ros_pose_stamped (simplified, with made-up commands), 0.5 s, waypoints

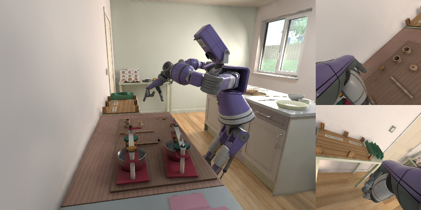R 373 -519 274, 1 0 -100, 86 -50 1, 0, tips 15 42 124, 23 51 126, 6 51 125, -10 41 60. L 532 223 273, 0 0 -100, -100 -1 0, 71, tips 15 12 123, 15 -104 124, 6 -44 74, -10 -40 66. Base. Camera 480 1287 542, 2 -96 -28, -100 -2 0
right_pose: {position: {x: 0.3730, y: -0.5194, z: 0.2744}, orientation: {x: 0.867, y: 0.499, z: 0.002, w: 0.002}}
right_gripper: {position: 0.0000}
right_thumb: {thumb_x: 0.0148, thumb_y: 0.0418, thumb_z: 0.1244}
right_index: {index_x: 0.0232, index_y: 0.0507, index_z: 0.1255}
right_middle: {middle_x: 0.0062, middle_y: 0.0506, middle_z: 0.1250}
right_ring: {ring_x: -0.0099, ring_y: 0.0413, ring_z: 0.0602}
left_pose: {position: {x: 0.5316, y: 0.2226, z: 0.2731}, orientation: {x: 0.710, y: -0.704, z: -0.003, w: 0.000}}
left_gripper: {position: 0.0713}
left_thumb: {thumb_x: 0.0147, thumb_y: 0.0124, thumb_z: 0.1227}
left_index: {index_x: 0.0154, index_y: -0.1041, index_z: 0.1243}
left_middle: {middle_x: 0.0065, middle_y: -0.0437, middle_z: 0.0738}
left_ring: {ring_x: -0.0099, ring_y: -0.0403, ring_z: 0.0660}
base: {forward: 0.0000, left: 0.0000, turn_left: 0.000}

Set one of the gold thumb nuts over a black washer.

right_pose: {position: {x: 0.3738, y: -0.5190, z: 0.2742}, orientation: {x: 0.867, y: 0.499, z: 0.001, w: 0.002}}
right_thumb: {thumb_x: 0.0150, thumb_y: 0.0461, thumb_z: 0.1230}
right_index: {index_x: 0.0227, index_y: 0.0487, index_z: 0.1249}
right_middle: {middle_x: 0.0063, middle_y: 0.0490, middle_z: 0.1248}
right_ring: {ring_x: -0.0099, ring_y: 0.0414, ring_z: 0.0602}
left_pose: {position: {x: 0.5324, y: 0.2229, z: 0.2727}, orientation: {x: 0.710, y: -0.704, z: -0.002, w: 0.000}}
left_gripper: {position: 0.0714}
left_thumb: {thumb_x: 0.0148, thumb_y: 0.0125, thumb_z: 0.1226}
left_index: {index_x: 0.0154, index_y: -0.1060, index_z: 0.1240}
left_middle: {middle_x: 0.0065, middle_y: -0.0439, middle_z: 0.0731}
left_ring: {ring_x: -0.0099, ring_y: -0.0403, ring_z: 0.0661}
base: {forward: -0.0083, left: -0.0028, turn_left: -0.076}
